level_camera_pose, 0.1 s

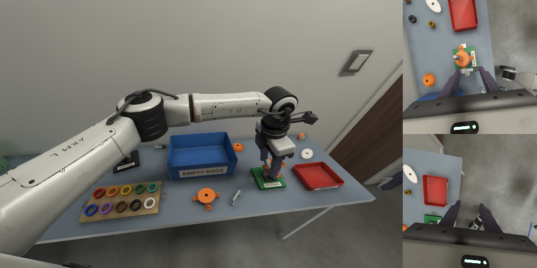R 518 347 154, 0 100 0, 12 0 -99, 58. L 242 397 297, 24 97 3, 12 1 -99, 59. Base. Head 13 40. Camera 524, 0 64 77, 100 0 0
R629587289500600500512500401058 L560599324524597503512501401059 B500500500 E500500

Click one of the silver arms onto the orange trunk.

L560601324524597503511500401049
